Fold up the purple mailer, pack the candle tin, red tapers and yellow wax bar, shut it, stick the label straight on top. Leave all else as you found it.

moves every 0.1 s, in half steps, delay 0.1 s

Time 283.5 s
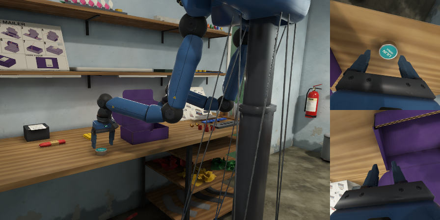C510 R494583613473588539417500443038e586548572 L424597525487598517421500439079e508548497

hold
L495518496
L492534491
L493540493
L498536497500500500474
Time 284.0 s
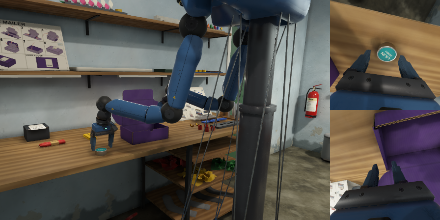C510 R494583613473588539418500443038e586548572 L422602524487598517421500439079e508548497

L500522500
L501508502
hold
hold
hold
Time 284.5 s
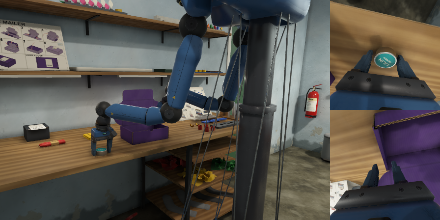C510 R494583613473588539418500443038e586548572 L422607524487598517421500439061e508548497

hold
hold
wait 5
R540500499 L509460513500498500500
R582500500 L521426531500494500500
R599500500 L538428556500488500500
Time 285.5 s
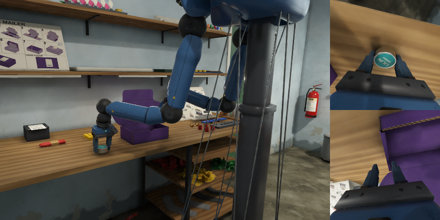C510 R502583613473588539418500443038e594549571 L424599527487598516422500437057e509548497

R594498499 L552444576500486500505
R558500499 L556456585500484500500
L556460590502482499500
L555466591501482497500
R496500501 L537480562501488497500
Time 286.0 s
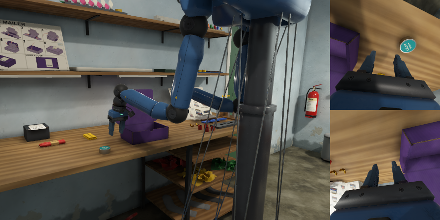C510 R515583613473588539418500443038e606550568 L439586550484598513433500425052e514548501

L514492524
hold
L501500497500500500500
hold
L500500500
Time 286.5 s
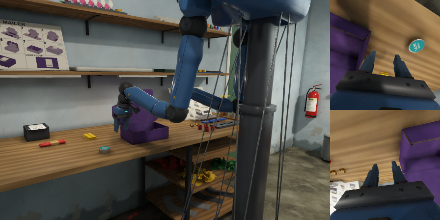C510 R515583612473588539418500443038e605550568 L441585553484598513435500424052e514548501

L497502495500502500509
L479516469500508500500
L462530441500514500518
L455536427500516500500
L454538425500518500513
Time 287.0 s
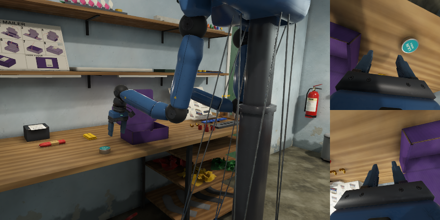C510 R515583613473588539418500443038e605550568 L436589544486598514430500429070e513548500

L454536429501518502500
L459530436501514502500
L475518459500508500500
L490506485498504501500
L499500498
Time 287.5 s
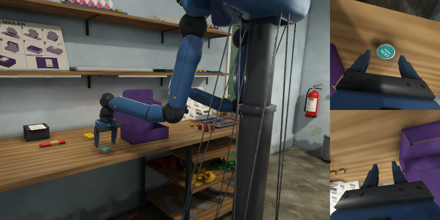C510 R515583613473588539418500443038e605550568 L425597529487598517421500439079e509548497

L502500499
hold
hold
hold
L501518502
L502536503
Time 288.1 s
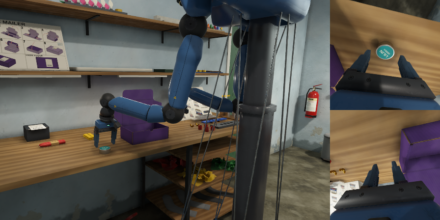C510 R515583613473588539418500443038e605550568 L426597529487598516421500439079e510548497

L502540503
L501536502500500500471
L500522500
L499508498
hold
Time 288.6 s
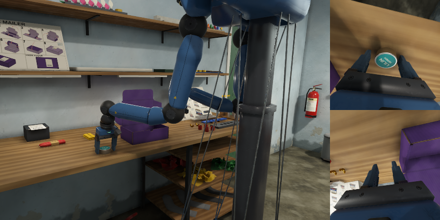C510 R515583613473588539418500443038e605550568 L426607529487598516421500439062e510548497

hold
hold
L508460519500500500493
L518422541500502500504
L531422566
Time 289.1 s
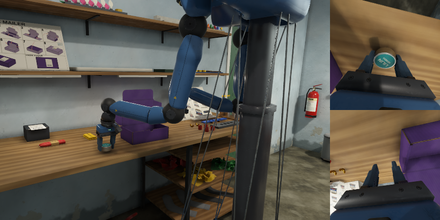C510 R515583612473588539417500443038e605550568 L428598533487598516421500439056e511548498

L541438588
L546448599500502500500
L548454603502504499500
L554464601
L561474601502502499505
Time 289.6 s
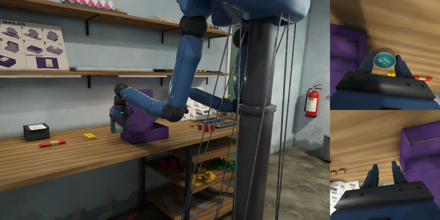C510 R515583613473588539417500444038e605550568 L439585557487598516420500441056e510548503

L568488599
L572496599500502500500
L575498599
L574500597502502499506
L574500597
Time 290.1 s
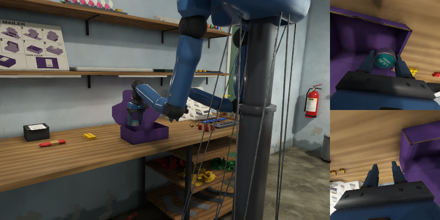C510 R515583613473588539417500444038e605550568 L460583587488598516419499442056e512546514

L574500597502502499500
L573500596
L566500586500502500500
L542498554
L516498520502502499500
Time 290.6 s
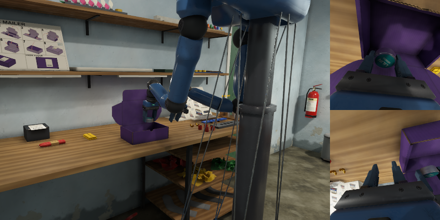C510 R515583613473588539417500444038e605550568 L478583610488598516418499443056e513542527

hold
hold
L499500498
hold
hold
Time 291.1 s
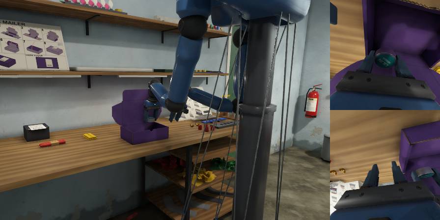C510 R515583612473588539418500443038e605550568 L478583610488598517418500443056e513542527

hold
L499536498
L499574498
L499584498
L500574500
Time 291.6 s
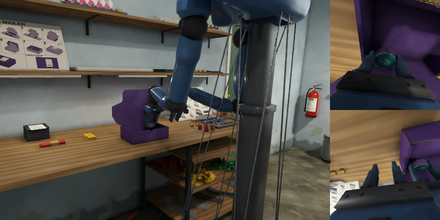C510 R515583613473588539417500443038e605550568 L478596610488598517418500443056e514542526

L500556500
L502536499501500502510
L502518499
L500506500500500500500
L500502500
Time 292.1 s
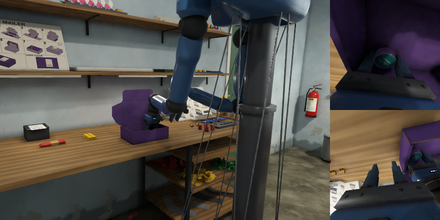C510 R515583613473588539418500443038e605550568 L478605610488598517418500443064e514542526

hold
hold
hold
L500446500
L498396497500496500500
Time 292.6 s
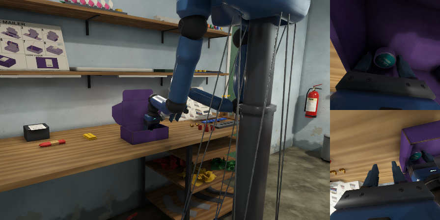C510 R515583613473588539418500443038e605550568 L478601610488598517418500443066e514543525

L486394483503486501500
L474420465504472502500
L455454441505452504500
L442482421507436507497
L436496413507430507500
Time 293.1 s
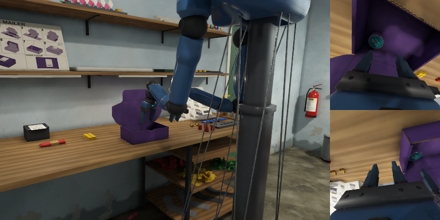C510 R515583613473588539418500443038e605550568 L469583598479596516442501418066e515545518

L434498410510428508500
L433500408510428508500
L434502410508428509500
L431504409507432507500
L427510407507436507500
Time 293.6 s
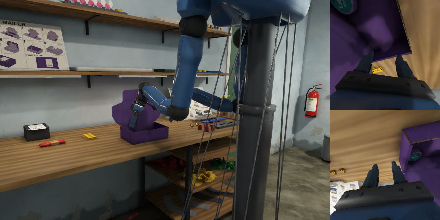C510 R515583613473588539418500443038e605550568 L452583575466594507500507400063e516548509

L421516406507440507500
L416522402506444505500
L415522403506448505500
L415522403505448507497
L416524405505448507497
